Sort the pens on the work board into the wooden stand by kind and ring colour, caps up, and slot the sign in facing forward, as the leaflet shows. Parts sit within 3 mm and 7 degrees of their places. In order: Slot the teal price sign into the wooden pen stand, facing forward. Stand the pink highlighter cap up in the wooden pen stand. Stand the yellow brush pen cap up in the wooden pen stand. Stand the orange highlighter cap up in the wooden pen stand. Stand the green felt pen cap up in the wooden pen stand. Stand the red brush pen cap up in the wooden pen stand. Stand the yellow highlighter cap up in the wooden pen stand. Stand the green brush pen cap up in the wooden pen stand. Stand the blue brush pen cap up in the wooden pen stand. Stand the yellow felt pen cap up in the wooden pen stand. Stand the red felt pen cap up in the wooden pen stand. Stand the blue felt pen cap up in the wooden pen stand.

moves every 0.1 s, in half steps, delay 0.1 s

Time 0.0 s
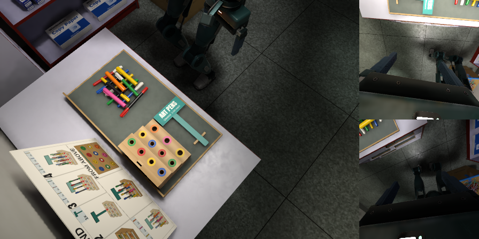C570 R464633443500600499441500581110e422589505 L528639361501600500441500581110e594591395

hold
B500501500
B501503501
B503506502
B505510502
B506514503
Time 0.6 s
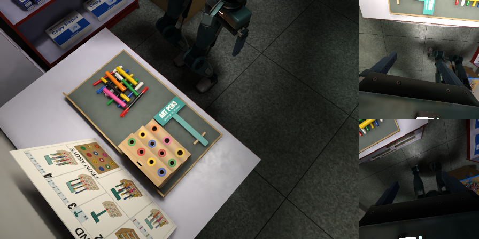C570 R465633440500600499440500580110e422589501 L529639359501600500441500581110e596591393

B507517504
B508519504
B510522504
B511524505
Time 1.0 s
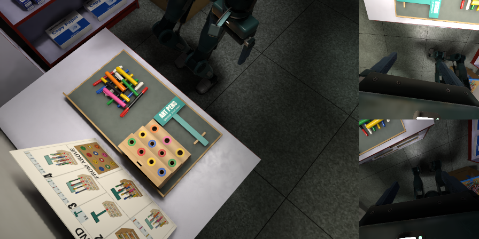C570 R467633432500600499440500580110e424589491 L533639351501600500440500580110e599591385

B512527506
B512529507
B513531507
B514533508
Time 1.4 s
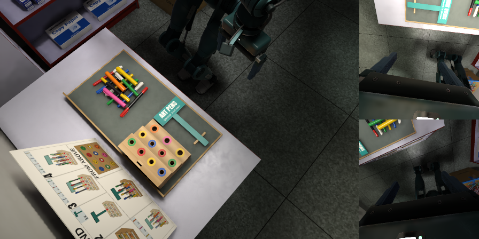C570 R472633415500600499438500578110e428589476 L540639337501600500438500579110e605591373

B515535508
B516536508
B516537508
B516538508
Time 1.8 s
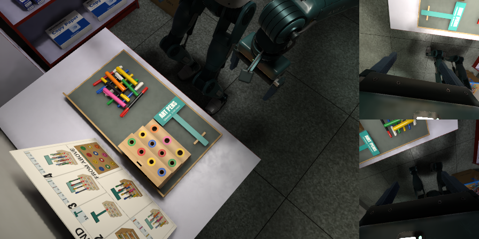C570 R478633399500600499436500577110e433589456 L547639322501600500436500577110e612591358

B516538509
B517539509
B517539509
B517538508
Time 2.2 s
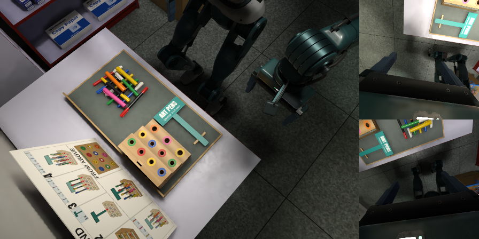C570 R486633377500600499434500575110e439589435 L557639302501600500434500575110e620591342

B516537508
B515537508
B515535508
B515533508
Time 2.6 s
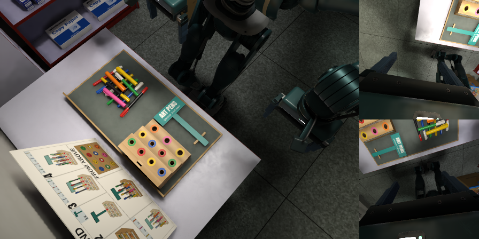C570 R492633361500600499432500573110e445589416 L565639288501600500432500574110e629591327

B514532507
B513531507
B512528506
B511525506
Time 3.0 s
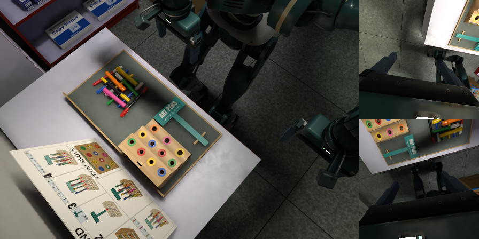C570 R499633346500600499431500572110e450589400 L574639274501600500431500572110e636591315

B510523505
B509521504
B508518504
B506514504
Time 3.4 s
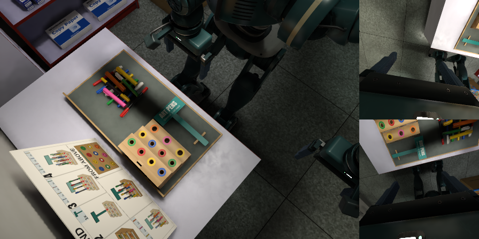C570 R504633334500600499429500571110e454589389 L580639263501600500430500571110e641591306

B505511503
B504508501
B502505501
hold
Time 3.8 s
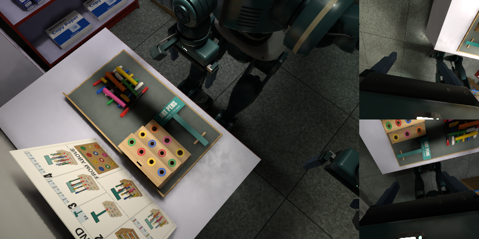C570 R506633329500600499429500570110e455589384 L583639259501600500429500571110e643591303

hold
hold
hold
hold
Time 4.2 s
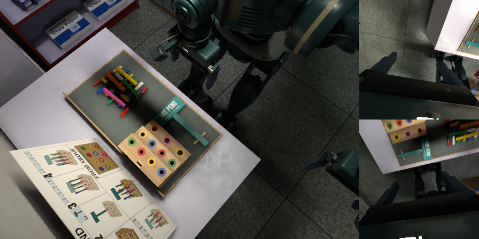C570 R506633330500600499429500570110e455589384 L583639259501600500429500571110e643591303

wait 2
R500504500 L500504500
R500516500e500516500 L500518500e500516500
R500534500e500534500 L500532500e500534500
R500546500e500544500 L500544500e500544500
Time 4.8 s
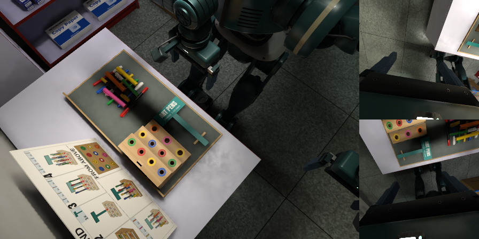C570 R506636330500600499429500570110e455593384 L583642260501600500429500571110e643595303

R500552500e498548499 L500552500e502548500
R500546500e498544500 L500548500e502544500
R500540500e500540500 L500542500e500540500
R500538500e500538500 L500538500e500540500
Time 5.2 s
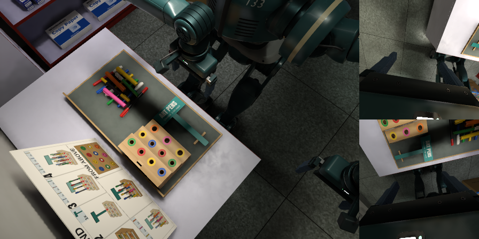C570 R506647330500600499429500570110e455603384 L583654259501600500429500571110e643604303

R500538500e500538500 L500538500e500538500
R500538500e500538500 L500536500e500538500
R500532500e502536500 L500530500e498534500
R500518500e502526501 L500518500e499526502
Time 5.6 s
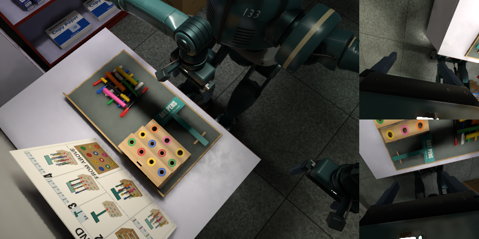C570 R506656330500600499429500570110e455611384 L583662259501600500429500571110e643613303

hold
L500500500
hold
hold
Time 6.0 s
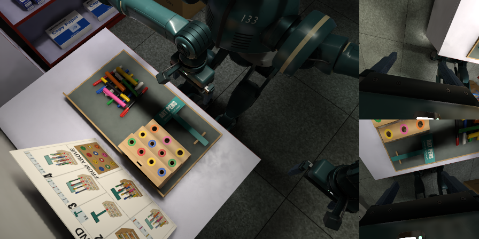C570 R506656330500600499429500570110e455613384 L583662259501600500429500571110e643614303

hold
E492501
E468504
E435508
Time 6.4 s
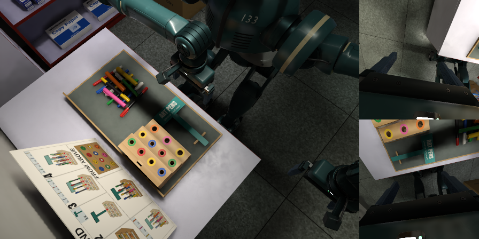C570 R506656330500600499429500570110e455613384 L583662259501600500429500571110e643614303

E405511
E389513
E392512
E414510
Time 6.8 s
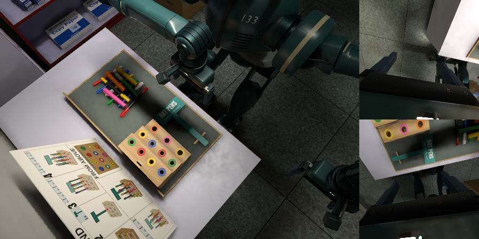C570 R506656330500600499429500570110e455613384 L583662259501600500429500571110e643614303

E448506
hold
hold
hold
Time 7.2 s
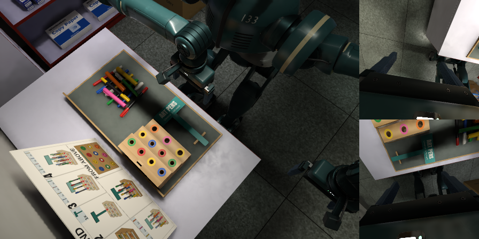C570 R506656330500600499429500570110e455613384 L583662259501600500429500571110e643614303

hold
hold
hold
R493512499500500500460
R486524499501504498460
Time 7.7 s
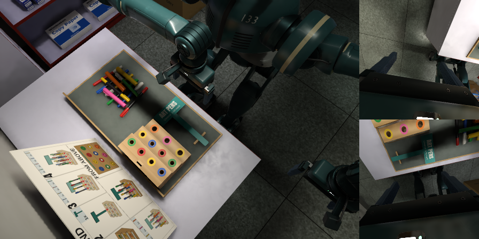C570 R505658330500600499429500571101e455613384 L583662259501600500429500571110e643614303

R477542500505520494460
R473554499509540489460
R473554499511562483460
R478546498510576478460
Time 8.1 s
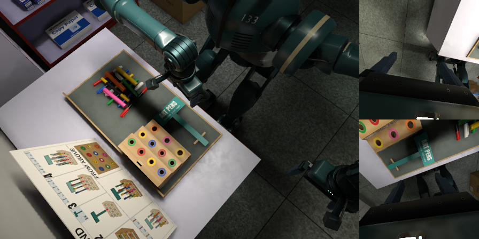C570 R500668329509600504453501588070e450620387 L583662259501600500429500571110e643614303

R481542498509582473460
R481542498506582474500
R483544496501582473500e460534553
R484544495496582473500e461530561
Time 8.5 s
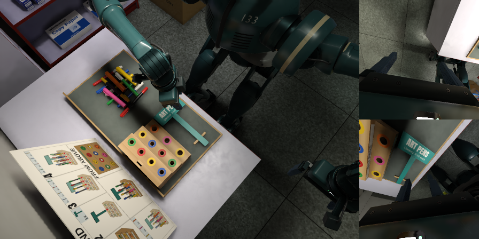C570 R496678328532595493522500598030e441629396 L583662259501600500429500571110e643614303

R487542494492578475500e465530562
R488542493490572477500e472530557
R492544491491558482500
R498544490492544488500
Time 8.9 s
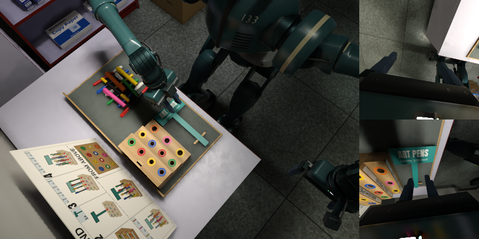C570 R493688327536588469566500575030e435635408 L583662260501600500429500571110e643614303

R502534491495524493500
R502522494
R501512496
R501504498
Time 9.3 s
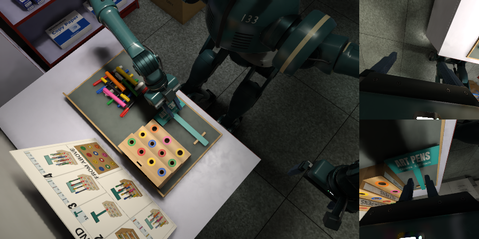C570 R494693325536587465570500571030e435638408 L583662259501600500429500571110e643614303

hold
R500500500
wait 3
R502508494499500502500
R504518488
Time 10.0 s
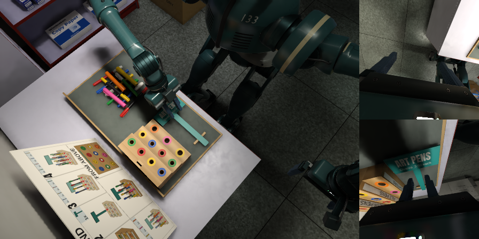C570 R494693325535587465570500571030e435638408 L583662260501600500429500571110e643614303

R508524486
R509526489
R509524492
R508520491
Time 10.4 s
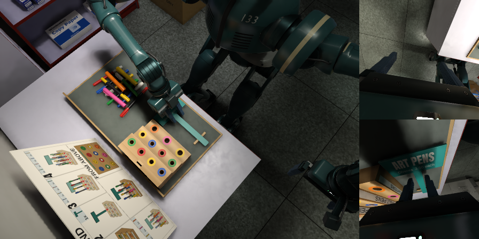C570 R496699322535587465570500571030e436641404 L583662259501600500429500571110e643614303

R506514492
R505510497
hold
R500502500
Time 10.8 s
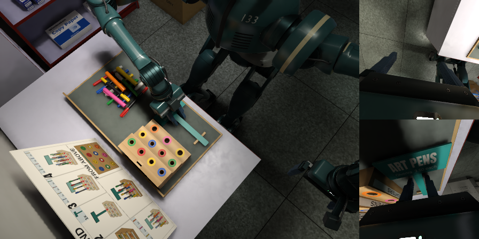C570 R497701321535587465570500571030e437642403 L583662259501600500429500571110e643614303

hold
hold
R500500500500498500470
hold
R500500500500500500500
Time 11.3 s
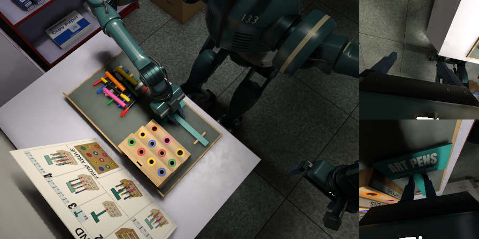C570 R497701321536587465570500572019e437642403 L583662259501600500429500571110e643614303

hold
R500492500
R498478499
R497454497503496503500
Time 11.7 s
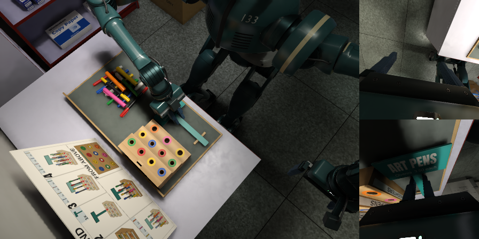C570 R497698321535587465570500572019e437641403 L583662259501600500429500571110e643614303

R495426493508488509500
R490410487517472524500
R485408480525454539500
R479412475529442549500e577408411
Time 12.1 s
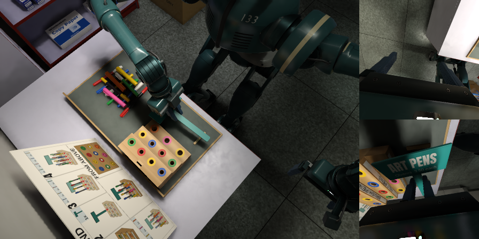C570 R494678318522597486548502587019e443628393 L583662259501600500429500571110e643614303

R475418470529438557500e594414412
R470424463519436562500
R464432455513436564500
R457438448504438565500
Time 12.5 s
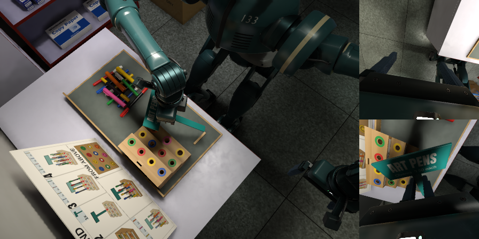C570 R487662309478597500502500600019e463612377 L583662259501600500429500571110e643614303

R454444442496438566500
R451448440487436564500
R449452436481436562500
R447456432473438558500
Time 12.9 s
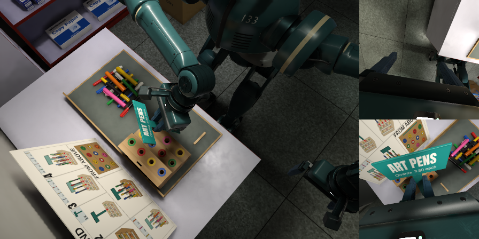C570 R477651296441575471455500590019e472604376 L583662259501600500429500571110e643614303

R445458428467440553500
R448464430472450541500
R456474436481468523500
R466490450488482511500
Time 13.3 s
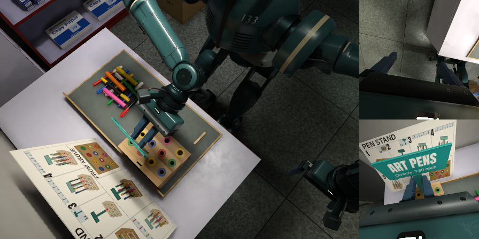C570 R466643281438552441430499572019e467602380 L583662259501600500429500571110e643614303

R479504472
R489510488
R497508495
hold
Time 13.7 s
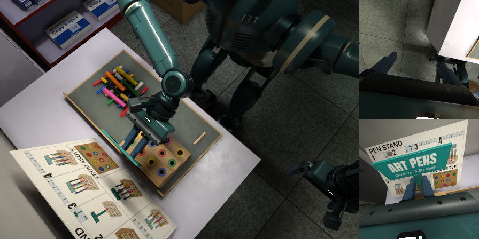C570 R464645279439550439429500570019e466604380 L583662259501600500429500571110e643614303

hold
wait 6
R502506501
R505512504
R503516503
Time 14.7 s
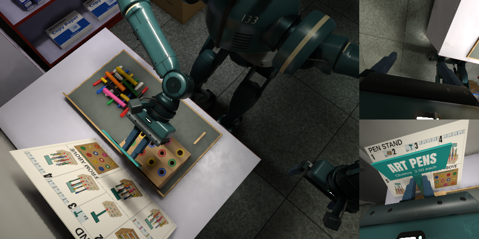C570 R465646279439550439429500570019e466604379 L583662259501600500429500571110e643614303

R502516501
R500514500
R500510500
R500506497
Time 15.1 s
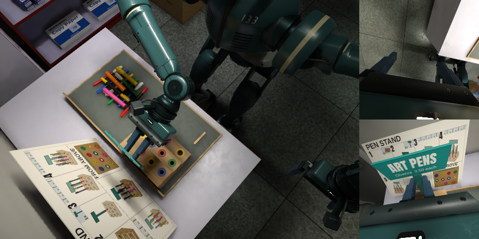C570 R465649279439550439429500570019e466605379 L583662259501600500429500571110e643614303

R498504496
R497504497
R497504497
hold
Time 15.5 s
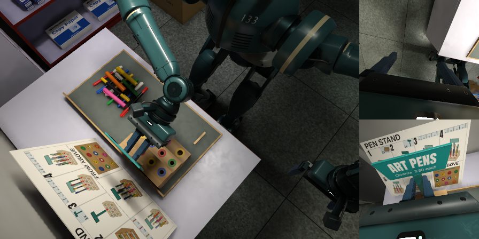C570 R464650279439551439429500570019e466606378 L583662260501600500429500571110e643614303

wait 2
R498500499
R500502500
R500506500
R500510500
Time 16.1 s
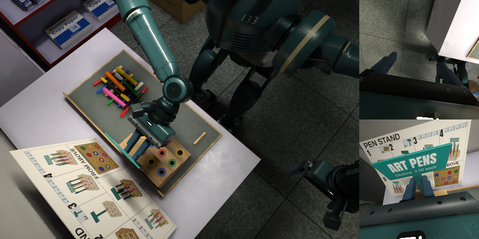C570 R465651279439551439429500571019e466607378 L583662259501600500429500571110e643614303

R500512500
R500512500
R500512500499502502500
R502512501497506503500
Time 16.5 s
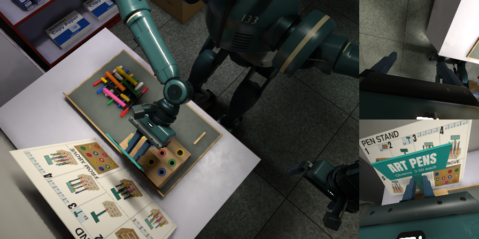C570 R465654279438550439430500571019e466608378 L583662260501600500429500571110e643614303

R502510501497506503500
R500510500497506503500
R499510502
R499510502
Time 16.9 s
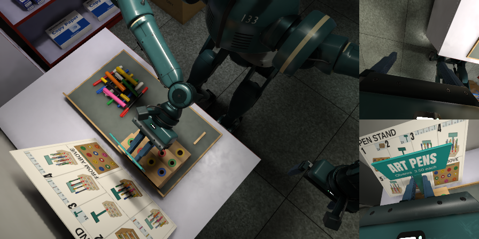C570 R465656279435549441432500574019e467609376 L583662259501600500429500571110e643614303

R498508499
R498504499
hold
hold
R498498499499500502510
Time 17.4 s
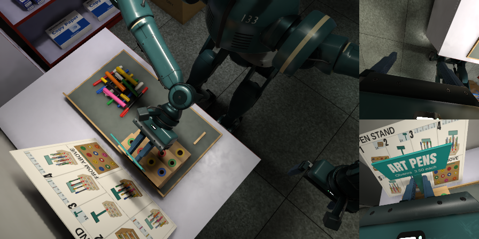C570 R465657279436549441432500574019e467609376 L583662259501600500429500571110e643614303

hold
R500500500
R502502501500500500500
hold
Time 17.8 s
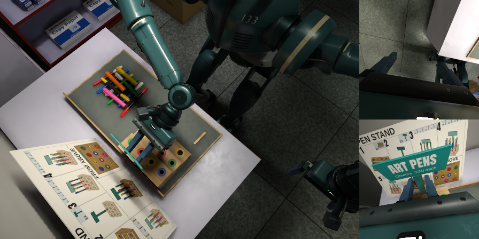C570 R465657279435548441432500574029e467609376 L583662259501600500429500571110e643614303

R500500500
hold
hold
hold
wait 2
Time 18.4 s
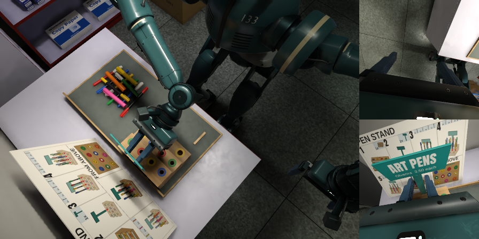C570 R465657279435548441432500574029e467609376 L583662259501600500429500571110e643614303

hold
R510494510
R516488528501502498500
R511488563506510492500e487468528
